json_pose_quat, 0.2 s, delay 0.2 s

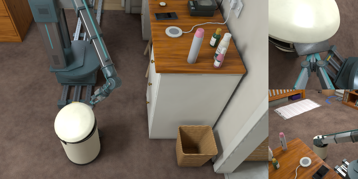R 182 -617 416, -65 -8 -76, -60 67 44, 0. Camera 367 -1487 1624, 6 63 -78, 100 -5 4
{"arm": {"position": [0.182, -0.617, 0.416], "rotation": [0.331, 0.394, -0.851, -0.103], "gripper": 0.000}}

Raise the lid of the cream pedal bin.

{"arm": {"position": [0.154, -0.655, 0.508], "rotation": [0.311, 0.395, -0.856, -0.118], "gripper": 0.001}}
